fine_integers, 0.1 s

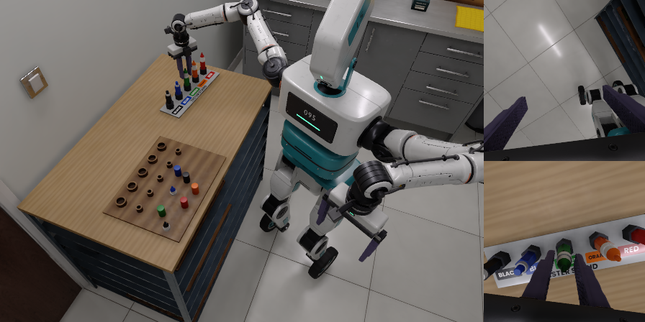R 137 -732 101, 1 0 -100, -100 0 -1, 33. L 388 327 308, 0 0 -100, 0 -100 0, 128. Base. Camera 865 448 1129, -43 -46 -78, -74 67 1
13674,-73250,10144,-22145,22183,-150,3336,38781,32665,30833,-31413,0,-5,12800,0,0,0

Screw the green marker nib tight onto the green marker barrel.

13775,-73203,10163,-26635,16510,-61,3335,38783,32674,30825,-31414,0,-2,12800,1,-1,-2
